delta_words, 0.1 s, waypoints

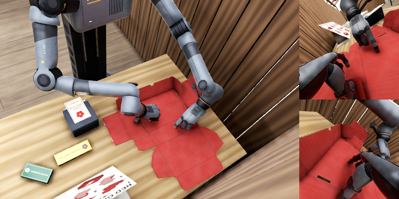R 148 1041 543, 5 100 1, 93 -5 36, 74, tips 16 -19 119, 28 100 125, 6 44 75, -13 40 67. L 308 1028 511, -10 99 -11, 66 15 73, 28, tips 17 -16 108, 27 -77 109, 6 -44 75, -13 -40 67. Base. Camera 1055, 12 84 52, 99 -14 0

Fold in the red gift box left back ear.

R left 7 down 23 tipleft 2 close 15t501502500i499490502m500500500r500500500 L left 4 down 16 near 5 tipaway 0t500501501i500500500m500500500r500500500 B500500499
